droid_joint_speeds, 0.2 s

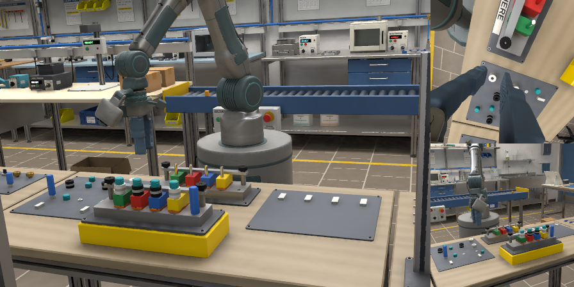R joints 34 15 119 2 45 62, 403 -241 120, 2 1 -100, 99 -11 2, 30. Torso joints 115. Base. Camera 1765 272 496, -95 -20 -25, -19 98 -6

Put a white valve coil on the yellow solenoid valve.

[0.26, 0.37, -0.15, -0.05, -0.14, -0.08, 0.66, 0.000, 0.000, 0.000, 0.00]
